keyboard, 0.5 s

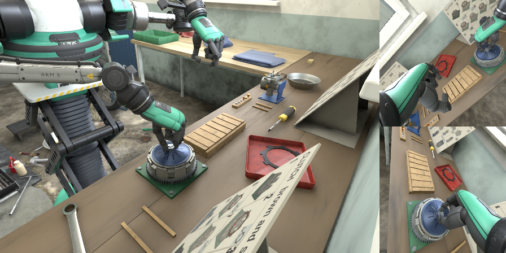R -48 346 453, 0 100 0, 99 0 14, 4, tips 10 33 125, 17 59 125, 7 45 63, -10 42 56, -22 42 51. L 47 209 674, 1 100 -1, -62 1 78, 26, tips 16 -18 106, 16 -75 107, 6 -43 74, -10 -41 66, -22 -39 59. Base. Camera 436, 0 54 84, 100 0 0

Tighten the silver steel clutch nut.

R> a1 r1 e25 x4 thumb 2 1 0 index 1 -1 0 ring 0 1 0
